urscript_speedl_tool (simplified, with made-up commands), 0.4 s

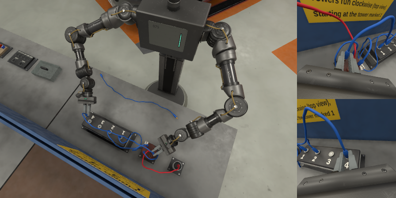R -461 1027 359, -9 51 -85, -99 0 10, 13. L -6 1022 105, -76 50 -41, -48 0 88, 13. Base. Camera 1191, -4 91 41, 100 4 0

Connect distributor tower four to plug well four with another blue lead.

right: speedl(in_tool([0.010, -0.002, 0.044, -0.02, 0.02, -0.01]), a=5)
right: rq_move(255)
left: speedl(in_tool([0.008, -0.002, 0.034, 0.00, 0.00, 0.00]), a=5)
left: rq_move(255)
set_base([0.000, 0.000, 0.000])
